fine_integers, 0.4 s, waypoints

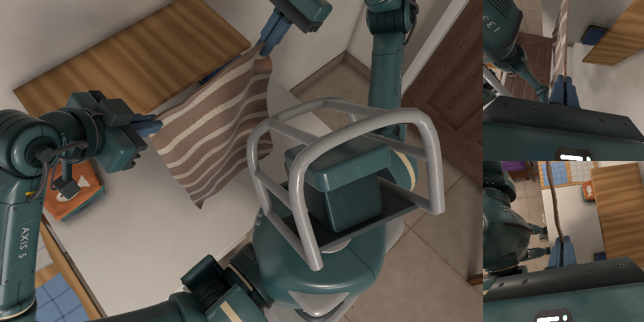R 314 -114 1412, 11 54 -83, 99 1 14, 3. L 316 129 1410, 11 -70 -70, 99 2 13, 3. Base. Camera 2 221 1891, 32 -29 -90, -66 -75 1
31412,-11439,141156,-18924,-19936,-7030,283,31607,12911,140982,17487,16886,-5904,274,0,0,0

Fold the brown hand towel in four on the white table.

31331,-11356,141139,-18957,-20019,-7051,0,31545,12857,140262,17397,16667,-6113,0,0,21,0
